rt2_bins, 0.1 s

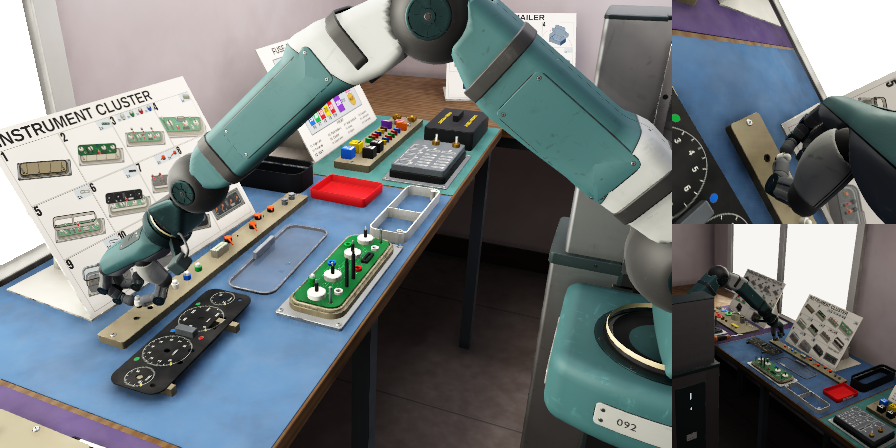R 127 -664 30, -17 -8 -98, 33 -94 2, 1, tips 18 35 105, 18 58 107, 7 43 69. Base. Camera 679 -89 514, -82 -38 -43, -42 91 -1

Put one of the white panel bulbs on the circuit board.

0 119 140 137 128 128 125 254 128 128 128 128 128 128 128 128 127 128 128 128
